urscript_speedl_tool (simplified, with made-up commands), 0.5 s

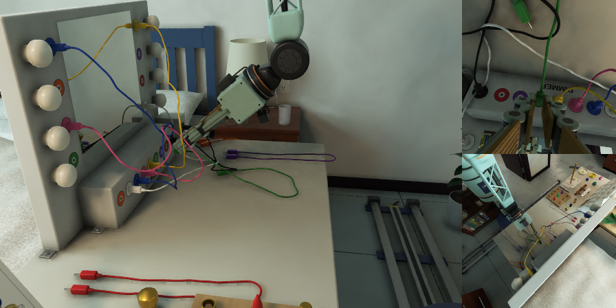R -126 371 910, -75 64 13, -17 0 -99, 12. Camera 479, -1 41 91, 100 2 0

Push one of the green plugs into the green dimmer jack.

speedl(in_tool([0.006, 0.004, 0.061, 0.01, -0.01, 0.02]), a=5)
rq_move(255)
